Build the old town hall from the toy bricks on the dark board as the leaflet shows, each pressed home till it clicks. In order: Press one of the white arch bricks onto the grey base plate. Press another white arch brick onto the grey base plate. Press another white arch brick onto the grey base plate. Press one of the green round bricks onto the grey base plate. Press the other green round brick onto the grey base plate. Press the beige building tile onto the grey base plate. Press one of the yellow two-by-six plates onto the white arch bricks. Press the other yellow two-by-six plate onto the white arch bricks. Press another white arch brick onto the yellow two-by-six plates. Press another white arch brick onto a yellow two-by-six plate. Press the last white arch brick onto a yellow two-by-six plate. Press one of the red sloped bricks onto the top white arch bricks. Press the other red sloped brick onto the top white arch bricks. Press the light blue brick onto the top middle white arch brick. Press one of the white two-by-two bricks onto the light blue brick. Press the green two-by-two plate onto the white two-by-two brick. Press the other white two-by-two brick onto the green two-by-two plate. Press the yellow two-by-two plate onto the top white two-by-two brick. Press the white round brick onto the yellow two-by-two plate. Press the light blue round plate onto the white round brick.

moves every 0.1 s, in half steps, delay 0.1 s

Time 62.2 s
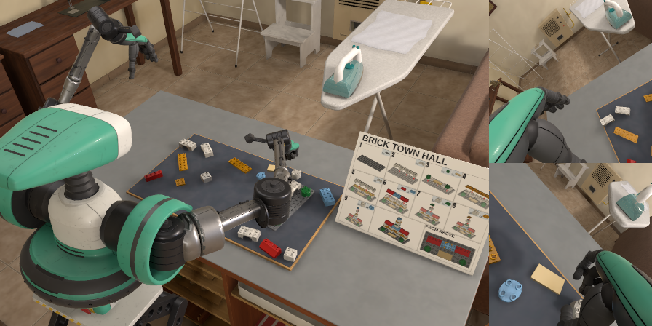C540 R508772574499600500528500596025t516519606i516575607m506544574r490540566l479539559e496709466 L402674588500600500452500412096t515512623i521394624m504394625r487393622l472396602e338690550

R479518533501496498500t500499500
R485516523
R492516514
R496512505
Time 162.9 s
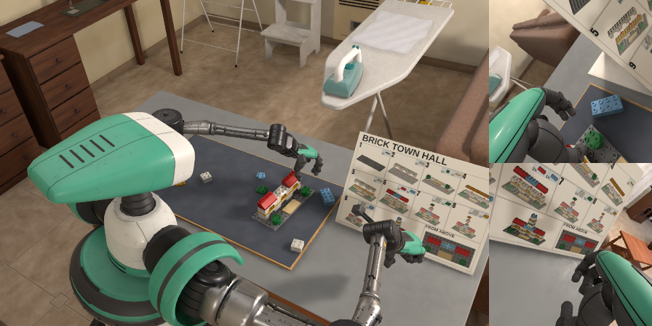C540 R580761453500600500588500547019t517523606i517570608m506543574r490540566l479539560e525707363 L529761544499600502412500453042t515480624i523423625m506422624r490460565l479461559e423703542

L555540483499536498500t501482497i499508499m500507498r500500497l500500498
L537534488499524498500t500502500i500499500m500500501r500500501l500501500
L521528492499514498500t500508501m500498501
L507516496
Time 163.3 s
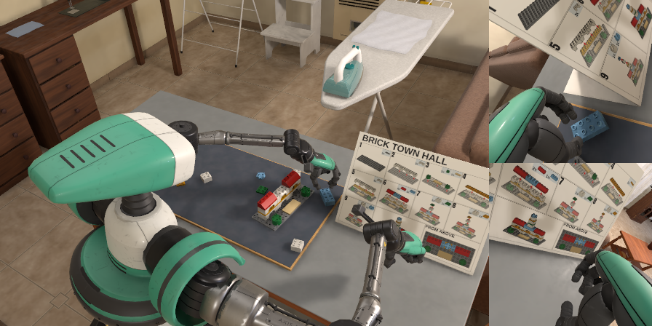C540 R580761453500600500588500547019t517523606i517570608m506543574r490540566l479539560e525708363 L541769540499600500402499478028t516471623i523429625m506428624r490460564l478461558e433709534

hold
hold
L499500502
hold
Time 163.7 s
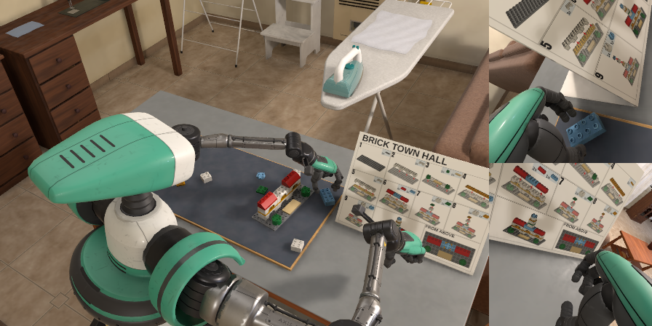C540 R580761453500600500588500547019t517523606i517570608m506543574r490540566l479539560e525708363 L542771540500600500402500481043t515482624i523424625m506424625r490460566l478461559e434710533

hold
L503512497500502500500
L506522495
L506524495502502501500
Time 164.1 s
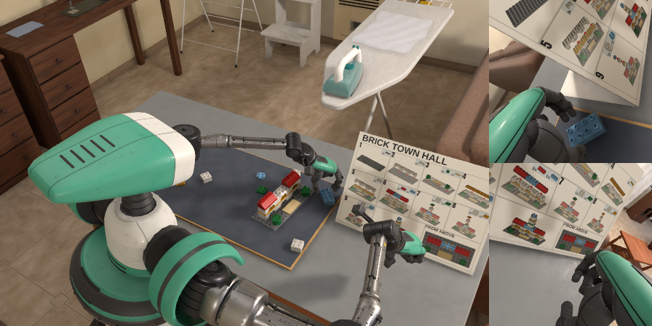C540 R580761453500600500588500547019t517523606i517570608m506543574r490540566l479539560e525708363 L542772540500600500402500481043t515482624i523424625m506424625r490460566l478461559e434711532

L502520499
L500516500
L499510502t500496500i500502500m500503500
Lt500491500i500508500m500508500
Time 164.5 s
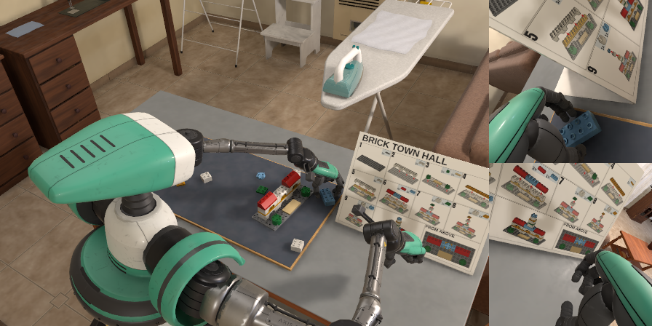C540 R580761453500600500588500547019t517523606i517570608m506543574r490540566l479539560e525708363 L543777540500600501402500482043t515482624i523424625m506424625r490460566l478461559e436713530

Lt500487500i500511500m500512500
Lt500489500i500511500m500512500
Lt500500499i500503500m500501499
Lt501492497m499503497r500500498l501499499
